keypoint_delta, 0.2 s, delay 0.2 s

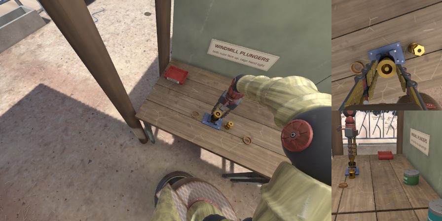R 327 705 353, -1 100 0, 76 0 -65, 45. Base. Camera 1715, 0 88 47, 100 0 0

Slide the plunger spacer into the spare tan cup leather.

R500464500507500494493500506
